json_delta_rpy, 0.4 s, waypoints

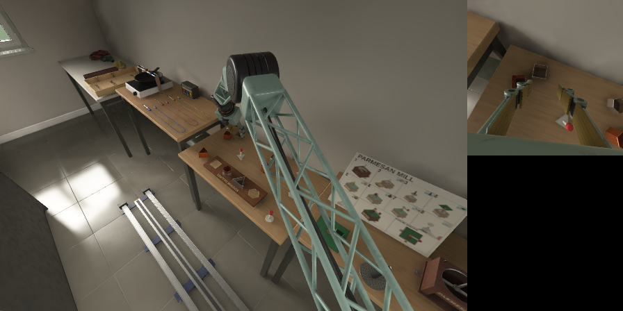R 1048 461 110, 41 -14 -90, -30 -95 2, 72. Base. Head 14 45. Camera 59 230 889, 69 18 -70, 25 -97 0

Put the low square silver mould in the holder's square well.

{"arm": {"position": {"x": 71.2, "y": 1.2, "z": -31.8}, "rotation": {"roll": 0.2, "pitch": -2.5, "yaw": -1.0}}}
